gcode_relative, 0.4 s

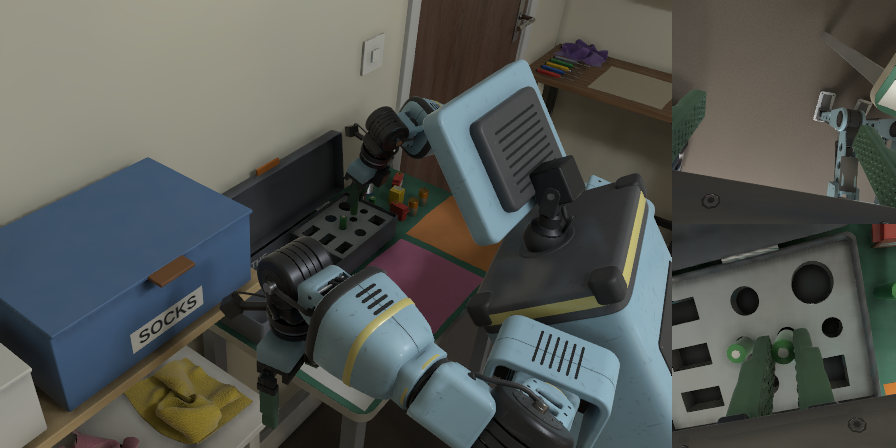R 594 -192 114, 30 -5 -95, -19 -98 0, 16. L 404 449 232, 0 0 -100, 0 -100 0, 110. Base. Camera 112 1002 966, 33 -74 -59, -90 -44 6

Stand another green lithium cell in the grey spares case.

T1 G91 G1 X0.0 Y0.1 Z-4.5 A0.0 B0.0 C0.0 S9.8
